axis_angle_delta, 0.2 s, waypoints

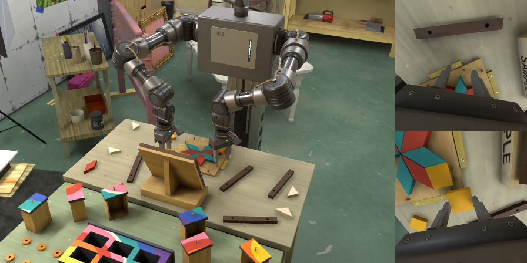R 478 -174 886, -1 0 -100, 100 1 -1, 52. L 431 74 886, 0 1 -100, 78 -62 0, 47. Base. Camera 1756 539 1948, -77 -33 -55, -40 91 1

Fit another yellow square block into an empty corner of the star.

right position: -1.0 6.0 0.2; rotation: 0.08 -0.78 0.62 0.3; gripper: 4.8
left position: 3.3 7.0 0.1; rotation: -0.02 0.05 1.00 5.5
base: 0.0 0.0 0.0
